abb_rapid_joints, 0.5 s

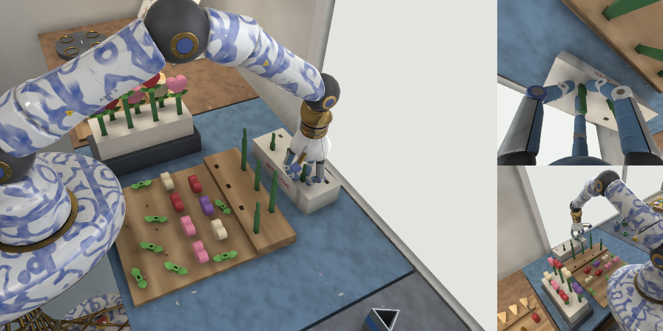R joints 13 56 2 72 0 50 -102, 630 -110 80, 2 2 -100, -1 100 2, 20, tips 0 -18 146, 16 9 147, -15 9 146. Torso joints 589. Base. Camera 131 -592 792, 40 58 -71, 84 -54 4
MoveAbsJ [12.8,56.5,2.0,72.1,0.0,50.5,-102.4], vmax, fine, tool0;
g_MoveTo 20.2;
Set_thumb [0.0,-17.8,146.2];
Set_index [16.3,9.4,146.7];
Set_middle [-15.5,8.7,146.2];
Set_torso [588.9];
Set_base [0.0,0.0,0.0];

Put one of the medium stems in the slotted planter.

MoveAbsJ [12.9,53.1,2.2,72.4,-0.1,53.5,-102.2], vmax, fine, tool0;
g_MoveTo 22.0;
Set_thumb [0.0,-18.6,146.2];
Set_index [16.4,9.6,146.7];
Set_middle [-16.9,9.6,146.2];
